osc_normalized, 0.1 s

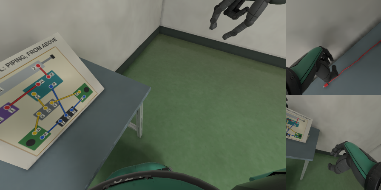R 431 -317 1139, 13 31 -94, 82 50 27, 31, tips 15 24 124, 24 69 125, 6 70 125, -10 40 66, -21 39 60. L 503 690 928, -1 0 -100, -75 -66 1, 6, tips 17 -32 106, 18 -63 108, 6 -43 74, -10 -40 66, -21 -39 60. Base. Head -11 49. Camera 120 -20 1314, 57 -13 -81, -20 -98 2

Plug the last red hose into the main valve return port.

[0.000, 0.000, 0.000, 0.000, 0.000, 0.000, 0.35, 0.000, 0.000, 0.000, 0.000, 0.000, 0.000, 0.000, 0.000, 0.000, 0.000, 0.000, 0.000, 0.000, 0.000, 0.000, 0.000, 0.000, 0.000, 0.000, 0.000, 0.000, 0.87, 0.000, 0.000, 0.000, 0.000, 0.000, 0.000, 0.000, 0.000, 0.000, 0.000, 0.000, 0.000, 0.000, 0.000, 0.000, -0.003, 0.002, 0.000, 0.000, 0.000]
